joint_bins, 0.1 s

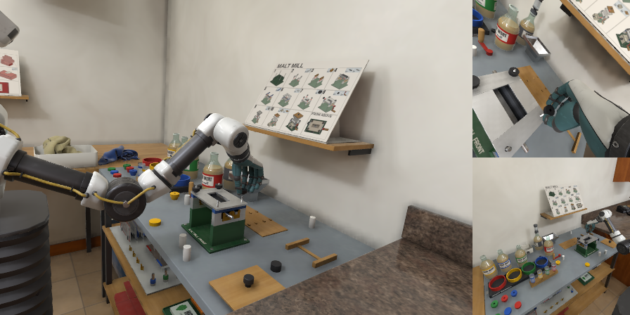R joints 65 12 73 29 -95 -22, 684 -269 178, 8 5 -100, 89 44 10, 19, tips 15 31 125, 21 64 125, 4 65 126, -13 59 122, -28 61 109. Torso joints 279. Base. Camera 150 -970 471, 57 80 -22, 82 -56 8

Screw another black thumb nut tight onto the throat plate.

127 127 129 125 128 127 10 128 128 128 128 128 128 128 128 128 128 128 128 128 128 128 128 128 128 128
